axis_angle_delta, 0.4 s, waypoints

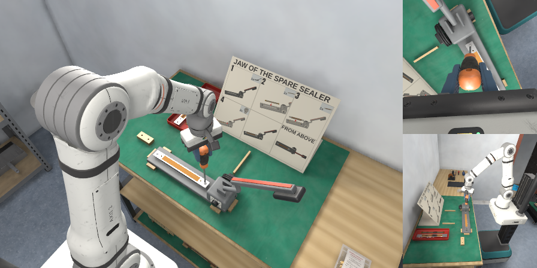R 457 12 226, -1 -3 -100, -88 47 -1, 31. Base. Camera 31 -288 978, 51 36 -78, 55 -84 -3

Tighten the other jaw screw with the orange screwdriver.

position: -0.1 0.0 -0.3; rotation: -0.01 0.01 1.00 46.8; gripper: 2.2
